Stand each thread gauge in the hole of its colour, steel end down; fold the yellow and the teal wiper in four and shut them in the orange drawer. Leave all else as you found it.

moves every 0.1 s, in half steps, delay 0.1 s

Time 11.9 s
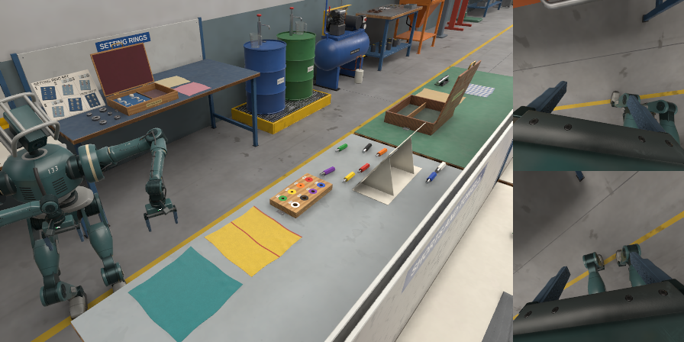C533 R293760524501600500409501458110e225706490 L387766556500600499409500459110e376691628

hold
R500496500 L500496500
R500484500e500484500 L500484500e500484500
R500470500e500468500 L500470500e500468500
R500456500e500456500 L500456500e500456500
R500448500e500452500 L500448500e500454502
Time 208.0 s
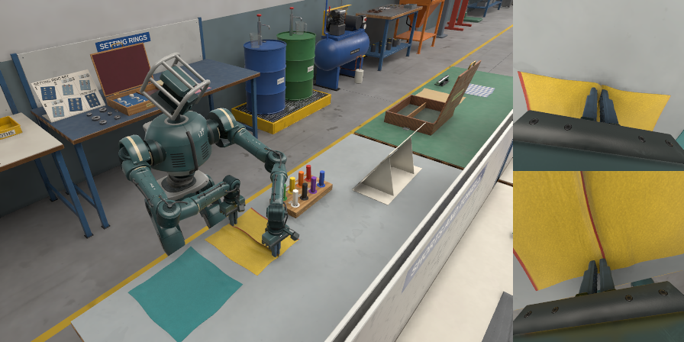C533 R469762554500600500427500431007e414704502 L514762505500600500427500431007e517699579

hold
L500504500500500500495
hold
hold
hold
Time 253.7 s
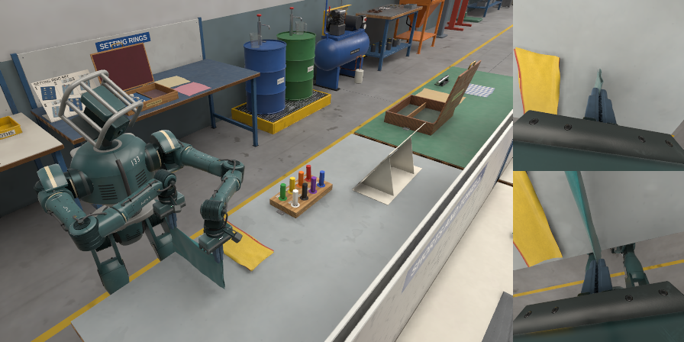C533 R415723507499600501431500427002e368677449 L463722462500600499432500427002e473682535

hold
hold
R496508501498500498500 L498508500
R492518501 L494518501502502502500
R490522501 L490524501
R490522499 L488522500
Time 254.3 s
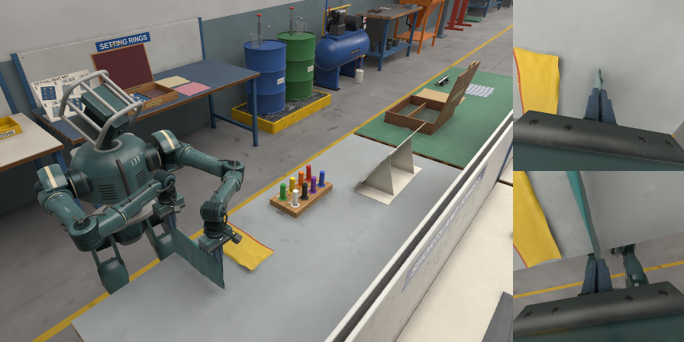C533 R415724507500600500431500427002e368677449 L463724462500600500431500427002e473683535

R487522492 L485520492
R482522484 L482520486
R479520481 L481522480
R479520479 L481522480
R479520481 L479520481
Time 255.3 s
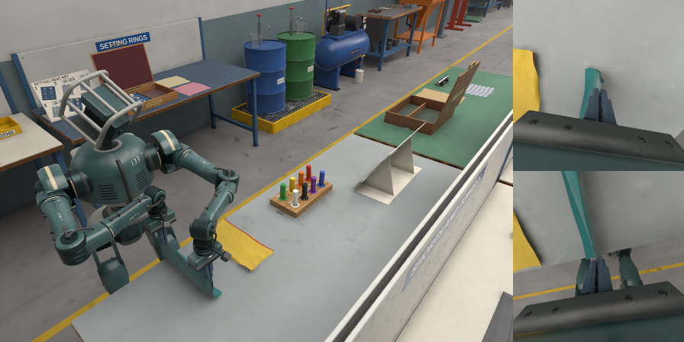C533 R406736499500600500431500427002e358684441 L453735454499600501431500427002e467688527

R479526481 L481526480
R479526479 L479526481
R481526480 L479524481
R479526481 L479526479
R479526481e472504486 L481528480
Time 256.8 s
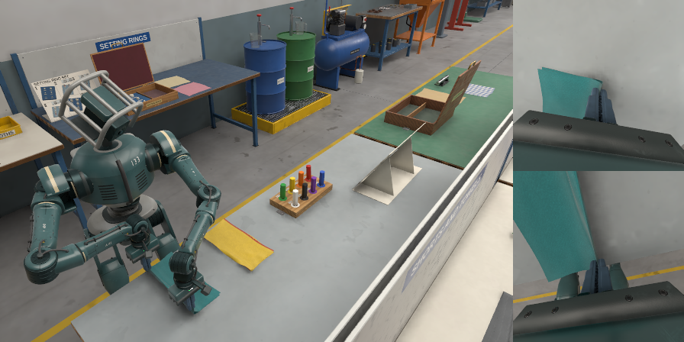C533 R390755484500600499431500427002e337692432 L438755439499600501431500427002e450696512

R484516484 L484516484
R484514486 L486514486
R486514488 L486512488
L491508491
hold
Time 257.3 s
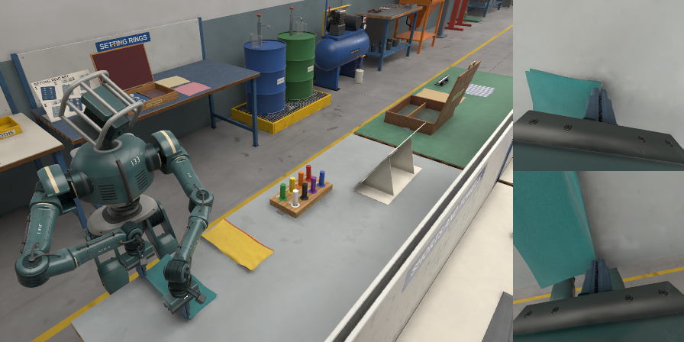C533 R386760480500600499431500427002e331694430 L434759435499600501431500427002e444697508

R500500500
hold
R498500498502500500528 L500500500500500500528
L500500498500500498500
R497500496 L497500496498500498500
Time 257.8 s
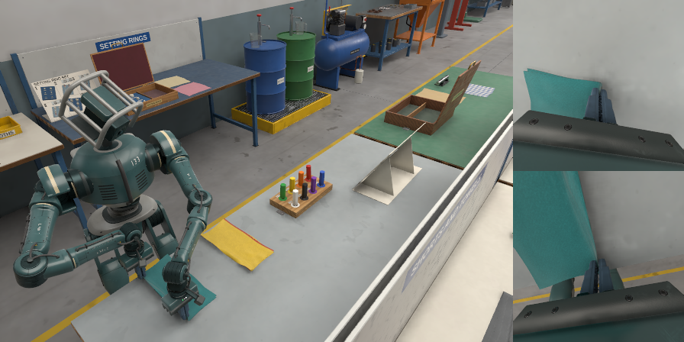C533 R386760479500600500431500427008e330694430 L434759434499600501431500427007e443697508

R495500495 L493500495
R493500493 L493500493
R493500493 L491500491
R493500493 L493500491
R491500493 L493500493
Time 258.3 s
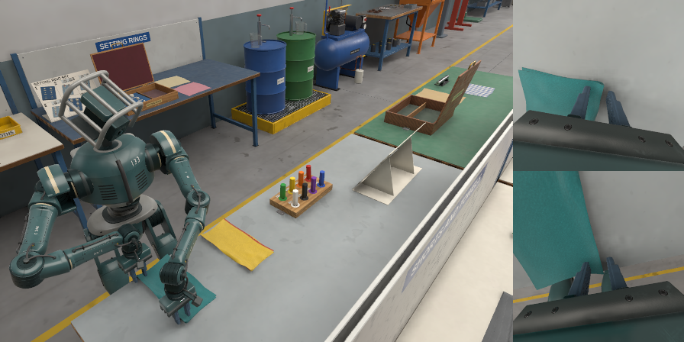C533 R384760477500600500431500427030e327694430 L432759432500600500431500427030e441697507

R491498493 L493498493
R493492493 L493490493
R493482493 L493482493
R493478493 L493478493
R493478493 L493478493
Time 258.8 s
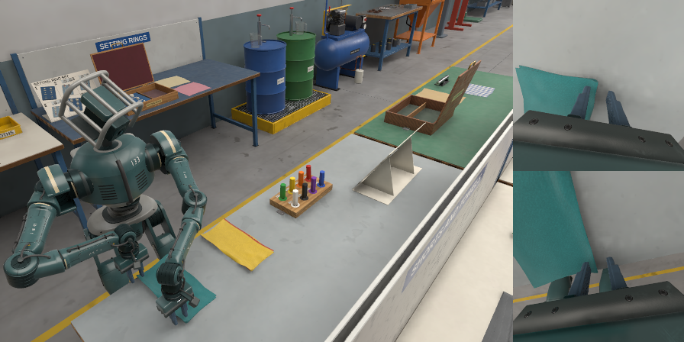C533 R382758476500600500431500427030e324692429 L430757431500600500431500427030e439696505

R495478493 L493478493
R495474495502500502522 L495474495500500500522
R500460500 L500460500
R507444507500500500500e512466496 L507444505e520470501
R512436511e520460497 L511436509e527464508
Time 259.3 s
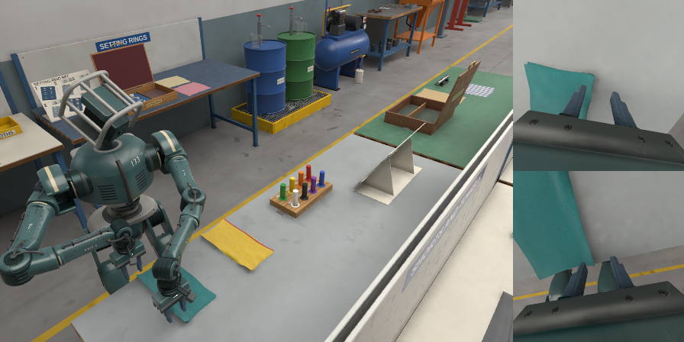C533 R381749474500600501431501427047e322689428 L429749430500600500431500427050e438692504

R512434511 L512434511
R510436511 L512436511
R510440511 L510440511
R507462507 L507462507
hold
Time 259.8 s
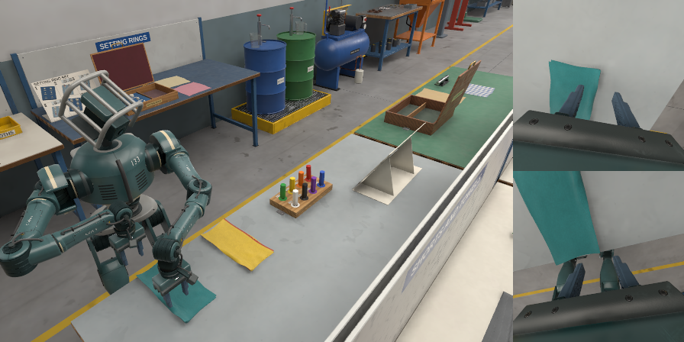C533 R384733477500600500431500427052e327679428 L432732432500600499431499427052e444684506

hold
hold
B499500500
B492498503
B480495509
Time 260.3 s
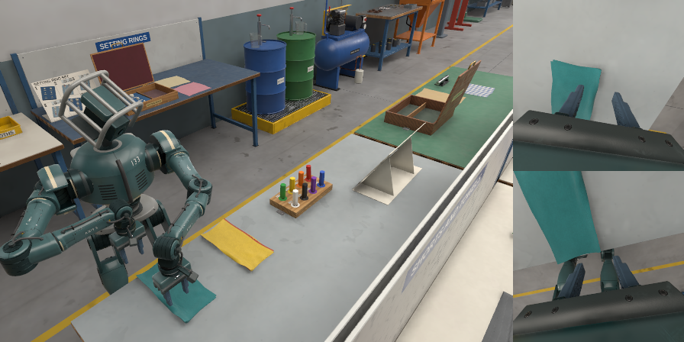C533 R384733478500600500431500427052e327678428 L432732433500600500431500427052e445684506

B465491516
B453487521
B445485524
L498498500 B441483526
B441483526
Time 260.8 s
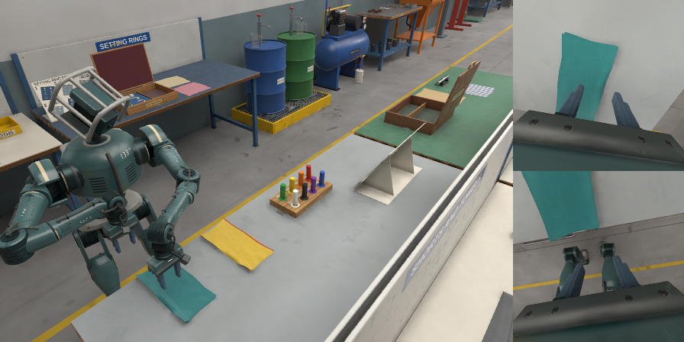C533 R371733493500600501436500423052e319678438 L422732452500600500436500423052e432684523

B446485524
B453488521
B465491516
B479494510
hold
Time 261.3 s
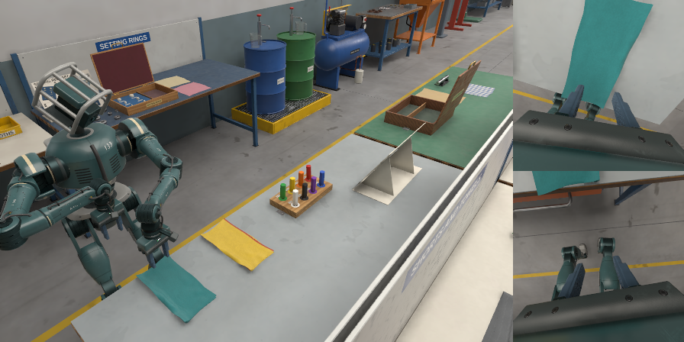C533 R354732510500600500442500418052e306678452 L408732473500600499442500418052e411684546

hold
hold
hold
hold
hold
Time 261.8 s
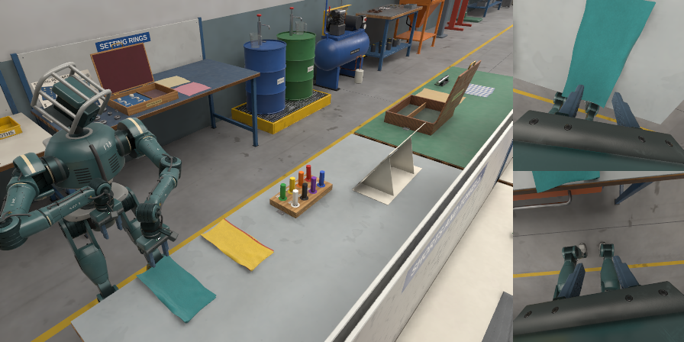C533 R354733510500600500443500418052e305678453 L408732473500600499442500418052e410684548

hold
R498498484500488498503 L506502525501512492497
R496496470502478498500 L511504549502526484500
R495496462502474498500 L517506562501532480500
R495496462502472498500 L517504562501532482500
R495496462500472498500 L515506563501532482500
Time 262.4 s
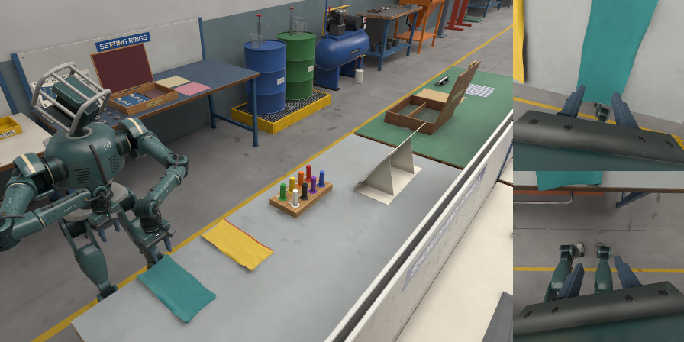C533 R354732505501600501453501412055e300678452 L410733481510600499431506428049e417685555

R497496464500472498500 L514506561501532480500
R497496462501472496500 L514504561503532479500
R495496462501474496500 L514502559503530481500
R495498462502474498500 L514504559503530481500e531490548
R495498464500472498500 L514504559501532480500e529486548
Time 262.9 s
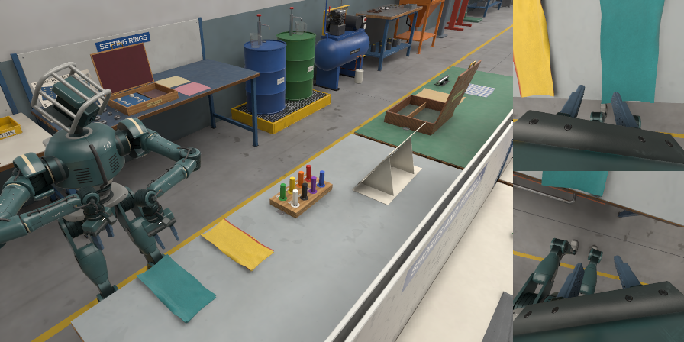C533 R353731495504600502477503403055e290678450 L413734497527596496416521450049e428685568

R495496464500472498500 L514504559501532480500
R495496462499472496500 L512504559501530482500
R497496462501474496500 L514502559503530481500
R501496464502474498500 L512504555503532479500
R524500468502472498500 L500518544501532480500
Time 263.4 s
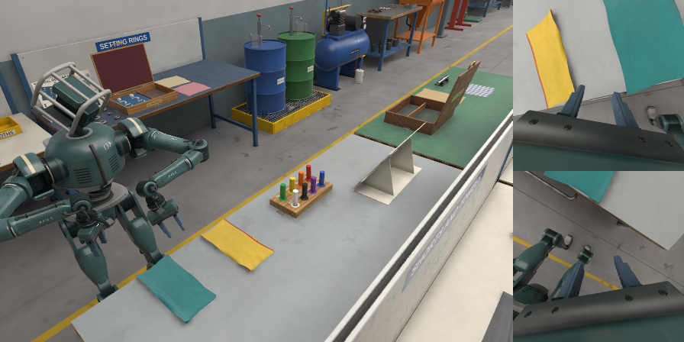C533 R352730485506600503501503400055e282678449 L417735512541590487411538475049e435682582

R549504473500472498500 L488530532501530482500
R563506477499472496500e549496501 L483538525501528482500
R568504479499472496500 L483538523501528482500
R566504479499474496500 L481538523501528482500
R566504479499474496500 L481538523501530482500e498510502
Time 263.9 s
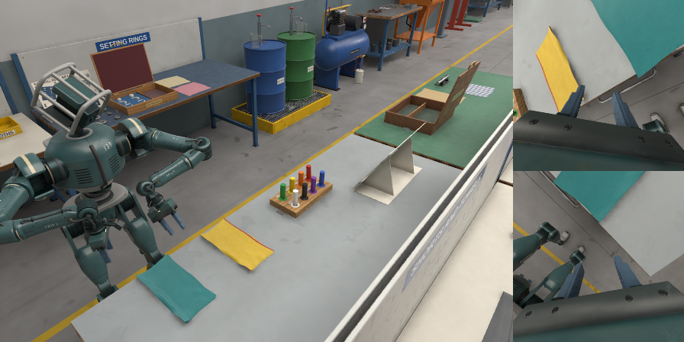C533 R364731479508600505526503404055e289678450 L415742521552582476416554500049e436685588

R565506477499472496500 L479538523501530482500
R565506477499472496500 L479536523501530482500
R566506479501472496500 L479538523502530484500
R566504479501474496500 L481538523501530482500
R565504477499474496500 L481536523501528482500
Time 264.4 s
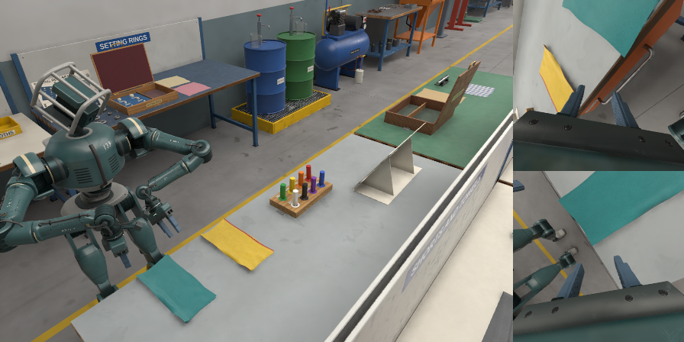C533 R381732473509599507549502413055e303680452 L409752527557573462429567522049e436689589

R565504477499472496500 L479540521501528482500
R566504479499472496500 L488552512502524486500e492522489
R562504479499474496500 L496568503501518490500e490540499
R539502487500484498500 L501572496501514492500e488558516
R514500496500494498500 L500576498501514492500e486570532
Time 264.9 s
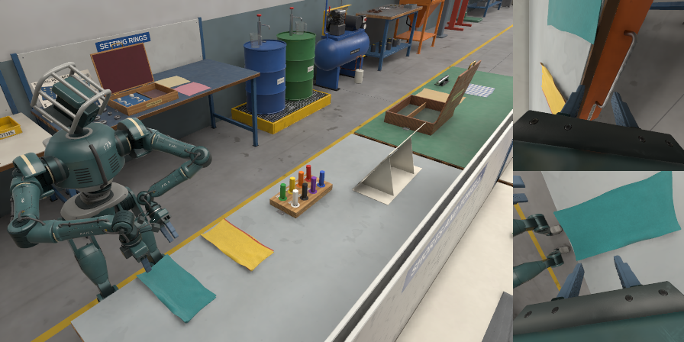C533 R397733468509599510569501428055e317681458 L406765530557565450446576537049e434696588

L500574498501516490500e485568536
L502570498501514492500e483562535
L502544498499510494500e489538524
L500516500500504498500
hold
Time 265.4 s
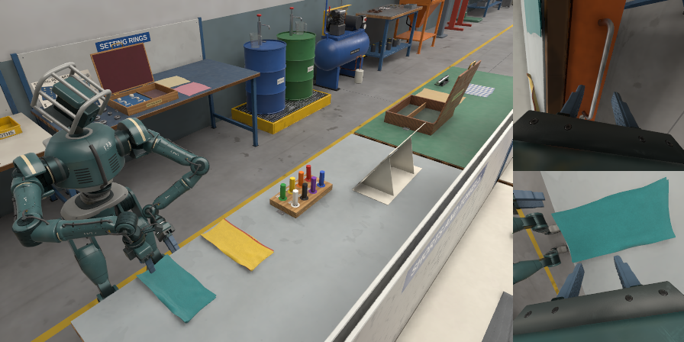C533 R399734467510599510571500429055e319681459 L406782530556562444456579544049e430711595

L500500500
hold
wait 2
L502498498
hold
hold
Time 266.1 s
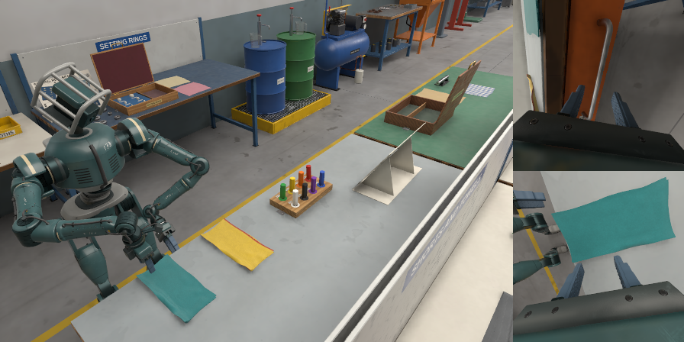C533 R399733467510599510571500429055e319681459 L406782529556562444457579544049e430711595

hold
L507508491500500500488
L516518484
L519522479
L519522479
L517520479
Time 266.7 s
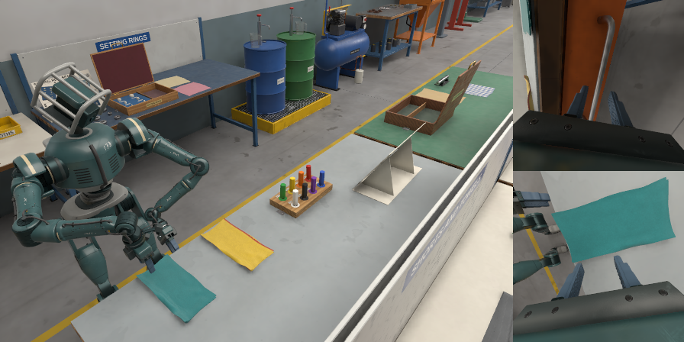C533 R399733467510599510571500429055e319681459 L409785527556562444457579544037e430712594

L520522481
L520522481
L518520481
L511512488
hold
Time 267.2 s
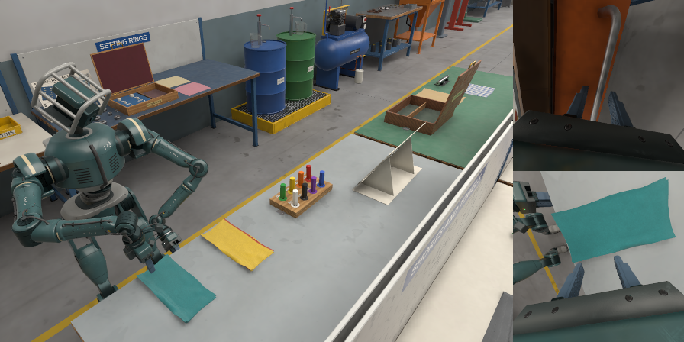C533 R399733467510599510571500429055e319681459 L414790521556562444457579544037e429713593

hold
hold
hold
L500500500500500500463
hold
hold
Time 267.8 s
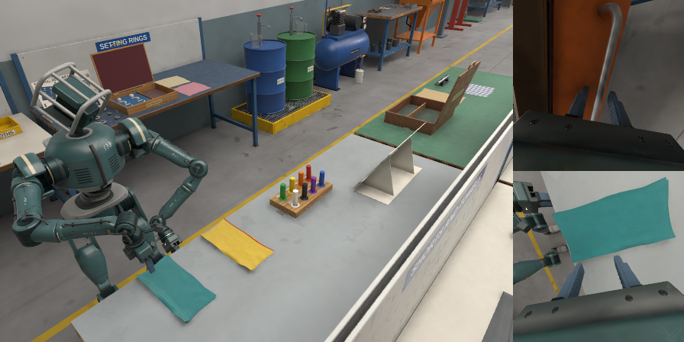C533 R399733467510599510571500429055e319681459 L415791521555562444456579544031e429713592

hold
hold
hold
hold
hold
L495500505
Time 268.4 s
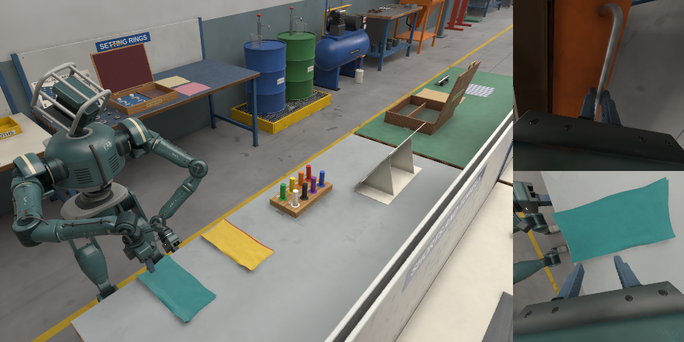C533 R399733467510599510571500429055e319681459 L415791521555562444456579543012e429713593

L489500510e499498496
L484500514
L480500519504502499500
L477500523
R500498500 L477500523
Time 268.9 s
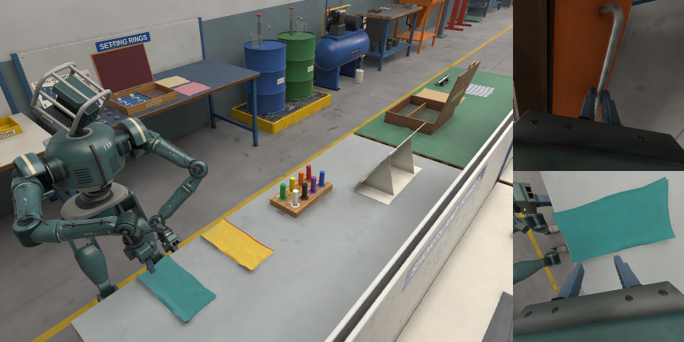C533 R399734467510599510571500429055e319681459 L413791522556561444456579543012e429713592

L481500521504502499500
L484500518504502499500
L488500514
L491500509504502499500
hold
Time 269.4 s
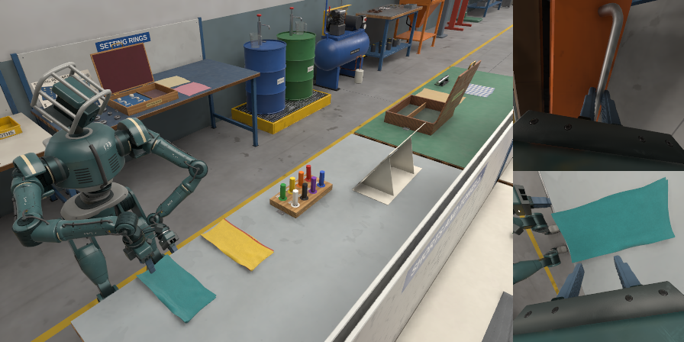C533 R399733467510599510571500429055e319681459 L410791526555562444455578543012e428715594

hold
L484500518508502503500
L472500532513502506500
L463500541513502508500e503496506
L463500541513502508500
L465500541515502506500
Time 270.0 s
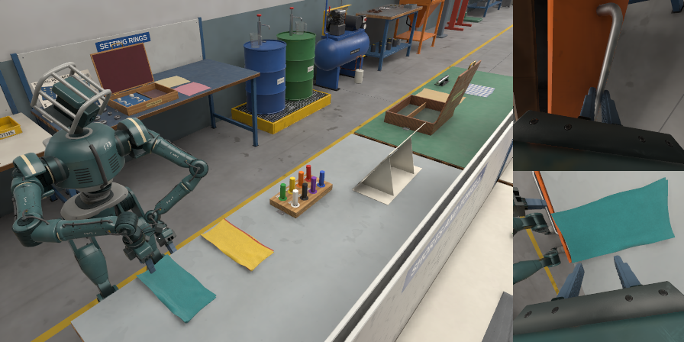C533 R399733467510599510571500429055e319681459 L405791530551568448451573548012e429714595

L467500541515502506500
L468500543515502508500
L468500543515502508500
L468502543515502508500e502498502
L470502543516502510500
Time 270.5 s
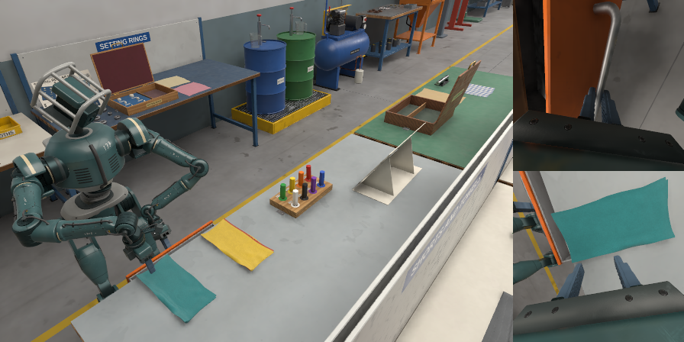C533 R399733467510599510571500429055e319681459 L396791538545577454446564555012e429715597

L470502543517500510500
L470502545517500510500
L470502545517502510500
L470502545517502510500
L472502544517500510500
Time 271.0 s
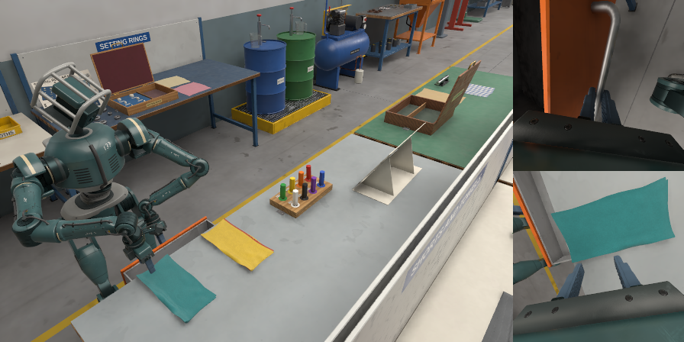C533 R399733467510599510571500429055e319681459 L388792546536585462440552561012e429715598

L472502546517500510500e500498502
L474504544517502510500
L476504542517502508500
L477504541515502508500
L477504541515502508500
